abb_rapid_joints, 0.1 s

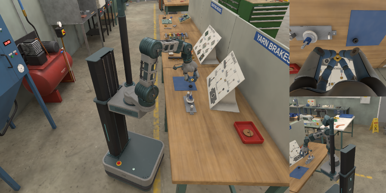R joints 30 -95 2 111 14 51 -13, 421 244 147, 25 18 -95, 37 89 27, 19, tips 0 -19 157, 18 0 158, 0 19 157, -19 0 157. Torso joints 579. Base. Camera 561 -870 827, -34 72 -61, 92 40 -4
MoveAbsJ [30.3,-95.2,1.6,111.0,14.1,50.7,-13.3], vmax, fine, tool0;
g_MoveTo 19.1;
Set_thumb [0.0,-19.4,156.7];
Set_index [18.4,0.0,157.6];
Set_middle [0.0,18.6,157.1];
Set_ring [-19.5,0.0,157.1];
Set_torso [578.8];
Set_base [0.0,0.0,0.0];

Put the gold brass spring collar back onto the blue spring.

MoveAbsJ [33.4,-89.9,-0.4,109.3,10.2,59.5,-18.9], vmax, fine, tool0;
g_MoveTo 4.2;
Set_thumb [0.0,-11.5,152.8];
Set_index [3.8,0.0,150.1];
Set_middle [0.0,5.6,150.4];
Set_ring [-6.0,0.0,150.3];
